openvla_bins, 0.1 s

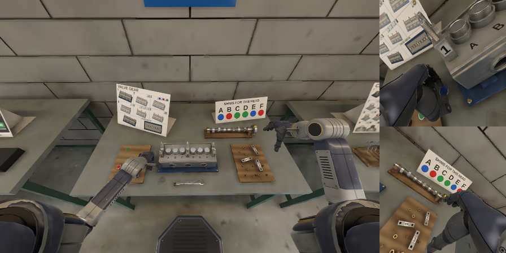R 390 58 607, 0 66 76, 0 -76 66, 96, tips 15 -12 123, 21 106 124, 4 106 125, -13 107 122, -28 104 102. L -227 224 763, 0 66 75, 1 75 -66, 10, tips 18 -29 107, 18 -64 108, 6 -44 69, -10 -40 61, -21 -40 55. Base. Head 0 49. Camera 742, 0 -66 -75

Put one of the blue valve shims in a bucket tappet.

128 128 128 128 128 128 255 128 128 128 128 128 128 128 128 128 128 128 128 128 128 128 132 117 117 128 128 128 0 128 128 128 128 128 128 128 128 127 128 128 127 128 127 127 128 128 128 128 128
